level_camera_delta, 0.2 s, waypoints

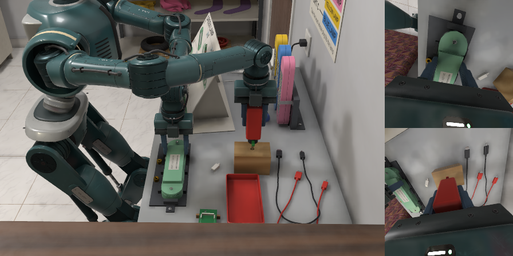R 149 688 996, 1 100 0, 100 -1 -9, 42. L -79 812 1035, 0 100 0, 100 0 -4, 52. Base. Camera 1638, -2 58 82, 100 3 0

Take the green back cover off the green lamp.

R500499500500500501490 L500494500500500500490 B500500500
